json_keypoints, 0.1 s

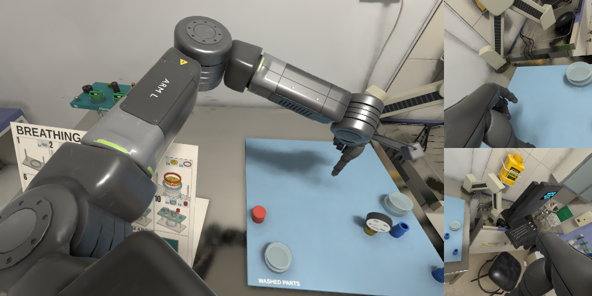R 366 -389 482, 0 0 -100, 100 0 0, 96, tips 15 -12 123, 21 106 124, 4 106 125, -13 107 122, -28 104 102. L 552 52 117, 1 2 -100, -100 8 0, 55, tips 16 1 125, 15 -94 126, 6 -43 74, -10 -40 66, -22 -39 59. Base. Head 41 45. Camera 54 52 547, 53 47 -71, 66 -75 0
{"right": {"points": [366.0, -388.7, 602.3, 307.9, -388.5, 482.4, 423.9, -388.5, 482.3], "thumb": [15.0, -12.1, 123.1], "index": [21.1, 105.7, 124.2], "middle": [4.0, 106.3, 125.3], "ring": [-12.5, 106.7, 121.6], "little": [-28.1, 104.4, 102.2]}, "left": {"points": [551.2, 50.0, 236.9, 514.4, 55.1, 116.7, 589.4, 48.9, 117.1], "thumb": [15.5, 1.3, 124.6], "index": [15.4, -94.4, 125.8], "middle": [5.7, -43.4, 74.1], "ring": [-9.9, -40.4, 66.2], "little": [-21.6, -38.9, 59.4]}, "base": [0.0, 0.0, 0.000], "head": [0.720, 0.787]}

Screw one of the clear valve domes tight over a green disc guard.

{"right": {"points": [366.2, -389.0, 602.3, 308.1, -388.8, 482.3, 424.1, -388.8, 482.3], "thumb": [14.9, -12.0, 123.1]}, "left": {"points": [563.1, 1.5, 233.8, 527.1, 10.3, 113.6, 601.0, -5.6, 114.0], "thumb": [15.6, 2.1, 124.6], "index": [15.4, -94.6, 125.8], "middle": [5.7, -43.4, 74.2], "ring": [-9.9, -40.5, 66.4], "little": [-21.4, -38.9, 59.5]}}
